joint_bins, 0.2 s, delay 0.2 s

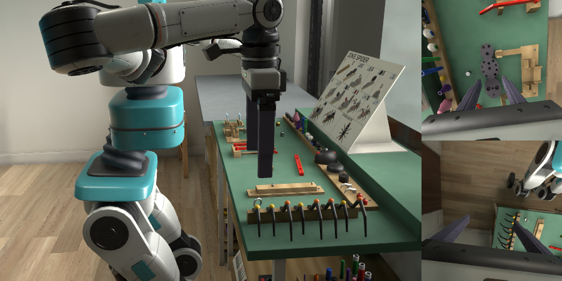R joints 48 106 -35 127 -73 95 -153, 281 -423 225, 0 0 -100, 0 100 0, 128. L joints 92 70 -109 98 -92 73 -60, 434 409 43, 0 0 -100, -100 -3 0, 60. Torso joints 327. Base. Camera 161 -1146 497, 4 95 -31, 100 -5 -2

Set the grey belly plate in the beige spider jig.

128 128 128 128 128 128 128 255 128 128 128 127 128 128 128 119 128 128 128 128
